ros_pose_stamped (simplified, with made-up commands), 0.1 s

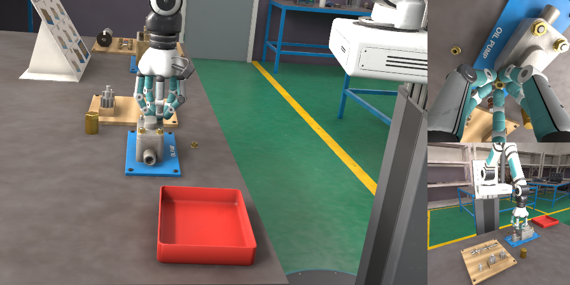R 548 108 91, 0 0 -100, 99 -16 0, 21, tips 0 -19 146, 15 -7 146, 11 15 147, -11 15 147, -18 -6 146. Camera 346 1198 441, 6 -94 -35, -99 -10 9
pose: {position: {x: 0.5479, y: 0.1076, z: 0.0913}, orientation: {x: -0.760, y: -0.650, z: 0.001, w: 0.000}}
gripper: {position: 0.0214}
thumb: {thumb_x: 0.0000, thumb_y: -0.0186, thumb_z: 0.1462}
index: {index_x: 0.0149, index_y: -0.0070, index_z: 0.1456}
middle: {middle_x: 0.0111, middle_y: 0.0151, middle_z: 0.1467}
ring: {ring_x: -0.0111, ring_y: 0.0153, ring_z: 0.1467}
little: {little_x: -0.0180, little_y: -0.0059, little_z: 0.1465}

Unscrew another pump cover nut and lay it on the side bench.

pose: {position: {x: 0.5487, y: 0.1084, z: 0.0904}, orientation: {x: -0.761, y: -0.649, z: 0.001, w: 0.000}}
gripper: {position: 0.0195}
thumb: {thumb_x: 0.0000, thumb_y: -0.0176, thumb_z: 0.1463}
index: {index_x: 0.0174, index_y: -0.0050, index_z: 0.1473}
middle: {middle_x: 0.0101, middle_y: 0.0131, middle_z: 0.1468}
ring: {ring_x: -0.0101, ring_y: 0.0133, ring_z: 0.1467}
little: {little_x: -0.0170, little_y: -0.0049, little_z: 0.1465}
